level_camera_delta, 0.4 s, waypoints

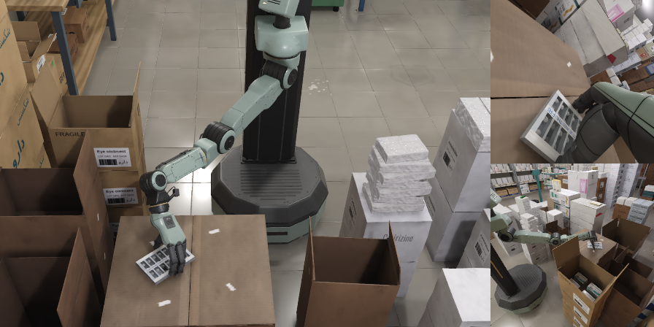R -215 1382 1114, -20 95 -23, 67 -3 -74, 112, tips 20 -14 147, 27 115 152, 6 118 150, -16 118 145. Camera 1961, 2 65 76, 100 -3 0

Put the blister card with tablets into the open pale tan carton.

R501498500500500500480t500516505i500490499m500492500r500491500
